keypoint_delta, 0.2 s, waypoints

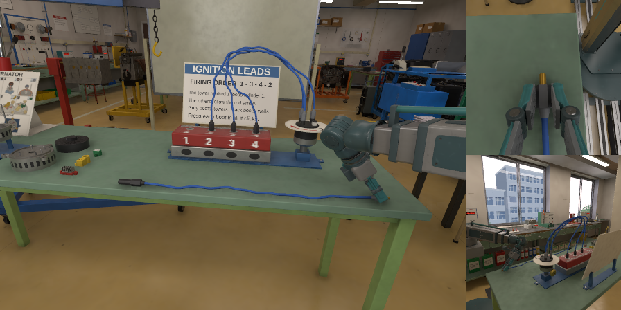R 428 368 632, 64 77 -4, -7 0 -100, 18. Base. Camera 389, 1 38 92, 100 -3 0

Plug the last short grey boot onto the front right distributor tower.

R500480501499500480501500516 B500500500
